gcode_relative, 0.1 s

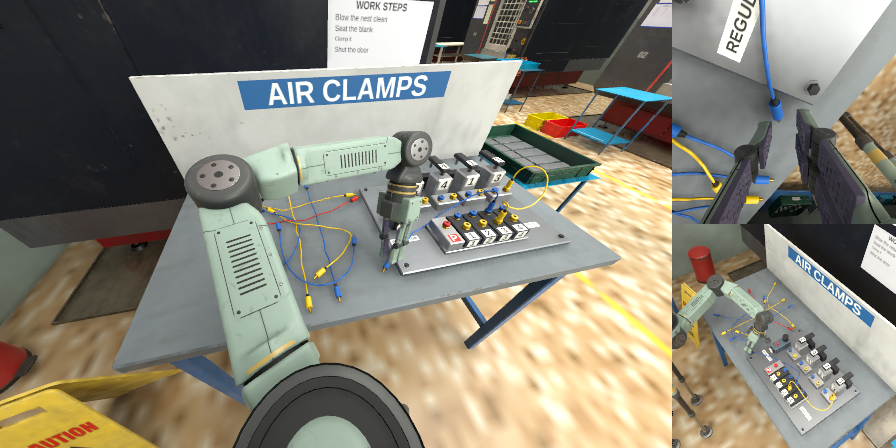R 581 -164 57, -38 10 -92, -76 -60 25, 24. Base. Head -4 44. Camera 238 -6 493, 72 -5 -69, -7 -100 0

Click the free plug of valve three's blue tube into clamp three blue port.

G91 G1 X-0.7 Y0.2 Z-7.4 A0.6 B0.5 C1.7 S24.0
